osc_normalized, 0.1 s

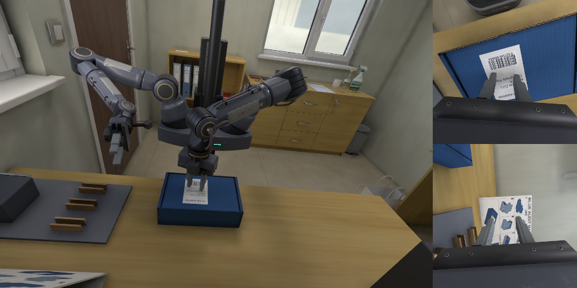R 503 -268 176, 96 20 -18, 17 3 98, 40. L 511 -25 95, 0 0 -100, 32 95 0, 32. Base. Camera 999 -25 560, -85 8 -53, 2 99 12

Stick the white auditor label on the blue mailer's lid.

[0.000, 0.000, 0.000, 0.000, 0.000, 0.000, 0.27, -0.057, -0.002, 0.003, 0.000, 0.000, 0.000, 0.42, 0.000, 0.000, 0.000]
